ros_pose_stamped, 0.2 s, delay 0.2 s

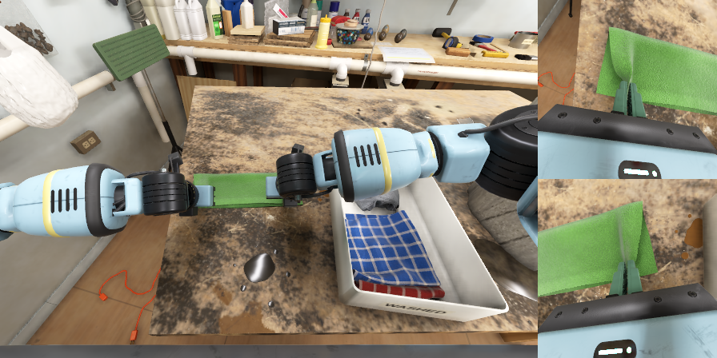R 544 -48 33, 49 1 -87, 2 -100 0, 4. L 533 187 32, 59 1 -81, 2 -100 0, 4. Base. Head 0 47. Camera 183 0 485, 68 0 -73, 0 -100 0
right_pose: {position: {x: 0.5441, y: -0.0478, z: 0.0329}, orientation: {x: -0.967, y: -0.011, z: -0.253, w: 0.003}}
right_gripper: {position: 0.0040}
left_pose: {position: {x: 0.5325, y: 0.1872, z: 0.0322}, orientation: {x: -0.951, y: -0.009, z: -0.308, w: 0.001}}
left_gripper: {position: 0.0040}
base: {forward: 0.0000, left: 0.0000, turn_left: 0.000}
head: {pan: 0.000, tilt: 0.821}

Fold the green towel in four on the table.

right_pose: {position: {x: 0.5442, y: -0.0451, z: 0.0281}, orientation: {x: -0.967, y: -0.012, z: -0.253, w: 0.003}}
right_gripper: {position: 0.0014}
left_pose: {position: {x: 0.5326, y: 0.1855, z: 0.0285}, orientation: {x: -0.951, y: -0.010, z: -0.308, w: 0.001}}
left_gripper: {position: 0.0015}
head: {pan: 0.000, tilt: 0.823}
